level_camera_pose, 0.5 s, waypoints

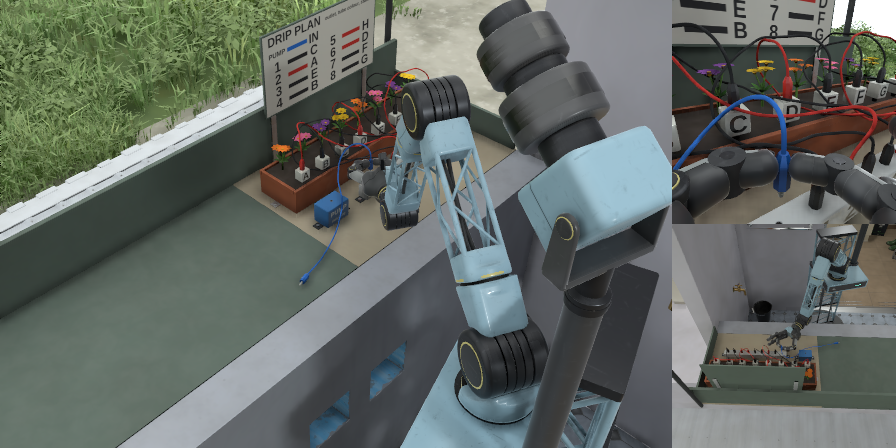R 100 1251 1726, -22 12 97, 97 0 23, 7, tips 0 -16 157, 30 95 176, 0 13 159, -30 95 177. Camera 2276, 0 65 76, 100 0 0
R525813682478512597597500523007t500500500i500500500m500500500r500500500

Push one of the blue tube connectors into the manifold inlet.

R525818682478510597597500522000t500515492m500475483
